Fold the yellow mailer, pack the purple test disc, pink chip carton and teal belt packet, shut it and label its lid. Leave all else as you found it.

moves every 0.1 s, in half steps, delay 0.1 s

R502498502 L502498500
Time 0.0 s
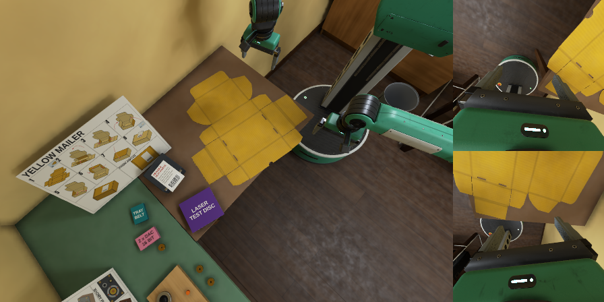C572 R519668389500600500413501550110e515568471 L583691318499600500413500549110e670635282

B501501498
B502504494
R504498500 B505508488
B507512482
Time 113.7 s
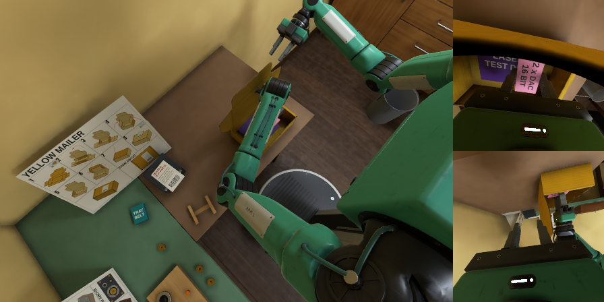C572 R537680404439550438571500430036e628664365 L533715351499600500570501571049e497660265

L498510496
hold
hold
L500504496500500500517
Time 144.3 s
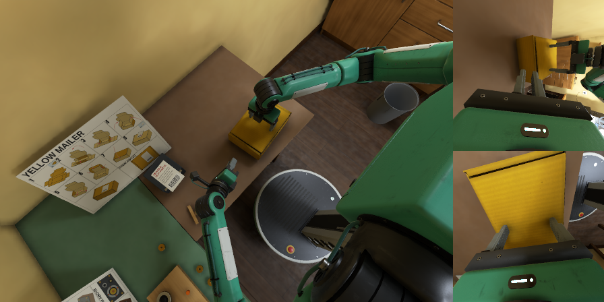C572 R522703342500600500578500438090e610658371 L492695299529560574563430532014e500655168

L437494459478536575500
L437496459478536577500
L437496461476536576500
L437494461476536576500
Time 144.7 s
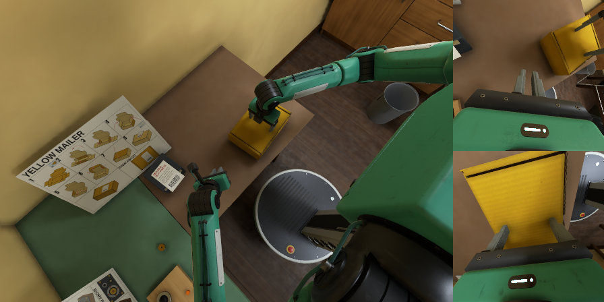C572 R522704342499600500578501438090e611658372 L478694290507582557596479518014e486645166

L437492461478534577500
L437494459478534577500
L437496459478536575500
L435496461478536575500
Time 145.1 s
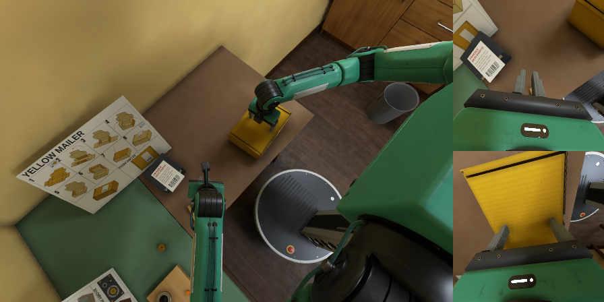C572 R522704342499600500578501438090e611658372 L464694282474585546594533492014e481638164

L437494463478534575500
L444494466481530569500
L456494471484526555500
L475496484490516533500
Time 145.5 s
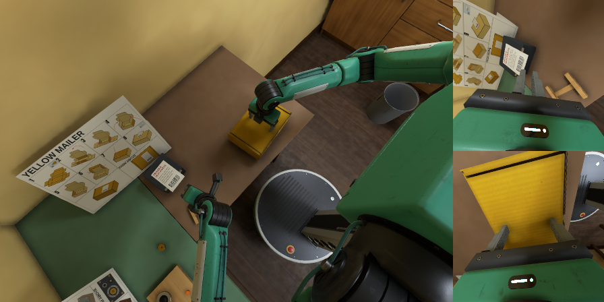C572 R522704342499600500578501438090e611658372 L452693274445571544562570465014e480632160

hold
L502498500
hold
hold
hold
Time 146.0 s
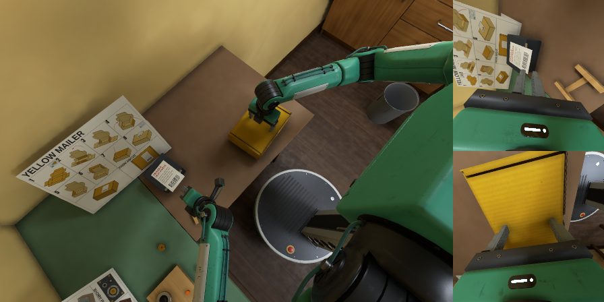C572 R522704342499600500578501438090e611658372 L449693273440567544554574460014e480631159

hold
hold
L504498502
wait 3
R502474504500482498460 L493510508511500513516
R503448510500464498460 L485524515522498528500
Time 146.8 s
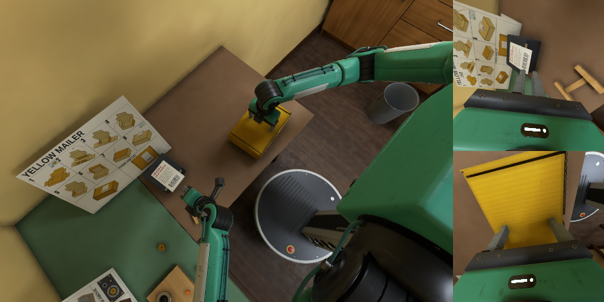C572 R522704342499600500578501438090e611658372 L450693273440567544554574460014e480631159

R509436517500446500460 L478536520529500538500e600592501
R516442521498438500467 L474538524533500545500e643620513
R526452526498430498500 L472538520531498542500e650618531
R534460531500422498500 L468536524524498534500e613594548
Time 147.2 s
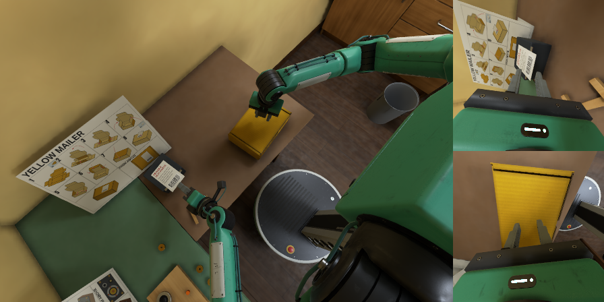C572 R523694345499600500595501467030e610651379 L444699277427542554534591475030e498647160

R540468533500416500500 L466526526514500523500e560560551
R540470535498414500500 L472516524509500513500
R542470535498412498500 L483506515
R542470533500412498500 L494500506
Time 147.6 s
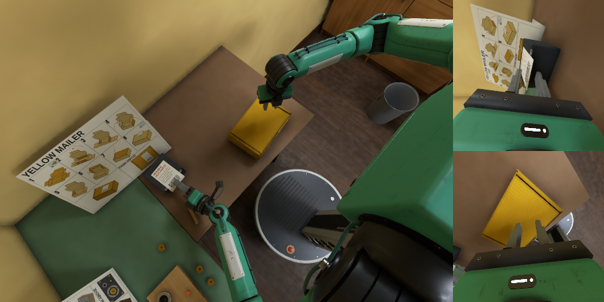C572 R530686352499600500597501525030e616641390 L438705282421521557517598487030e513661169

R538472529500420500500
R530478522500436500500
R521486516500458500500
hold
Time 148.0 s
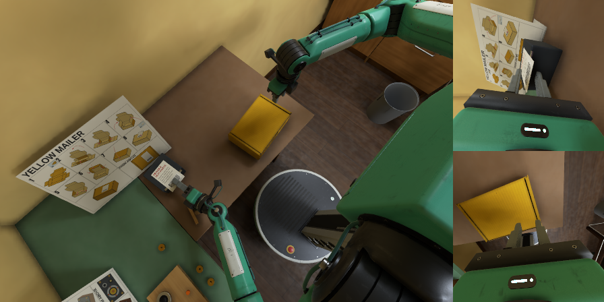C572 R538681358499600500569500573030e623632397 L437705283421521557517598488030e513662170

R504496502
R502498498500500500500
hold
hold
hold
